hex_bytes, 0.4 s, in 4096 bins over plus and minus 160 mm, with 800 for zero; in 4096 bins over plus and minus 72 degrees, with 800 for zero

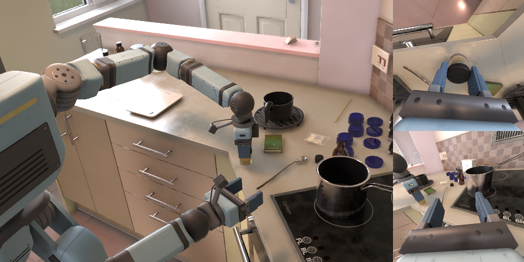R 50 696 830, 80 0 60, 60 0 -80, 66. L 70 786 1151, 0 100 0, 17 0 99, 43. Camera 833, -6 52 85, 99 11 0

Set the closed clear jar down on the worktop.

8008008008008008004BD8008018057FB800801415
